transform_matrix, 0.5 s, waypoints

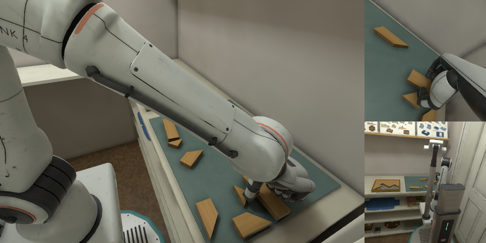R 590 -162 868, 0 0 -100, 100 1 0, 21, tips 24 37 155, 24 96 156, 9 62 100, -14 58 89, -30 56 80. Base. Camera 272 -312 1326, 31 73 -61, 92 -39 0
matrix: -0.009 1.000 -0.004 0.590 1.000 0.009 -0.002 -0.162 -0.002 -0.004 -1.000 0.868; gripper: 0.021; thumb: 0.024 0.037 0.155; index: 0.024 0.096 0.156; middle: 0.009 0.062 0.100; ring: -0.014 0.058 0.089; little: -0.030 0.056 0.080
base: 0.000 0.000 0.000

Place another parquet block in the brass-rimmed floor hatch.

matrix: -0.003 1.000 0.004 0.590 1.000 0.003 0.004 -0.162 0.004 0.004 -1.000 0.892; gripper: 0.006; thumb: 0.025 0.045 0.152; index: 0.025 0.089 0.154; middle: 0.009 0.062 0.096; ring: -0.014 0.059 0.085; little: -0.030 0.057 0.077
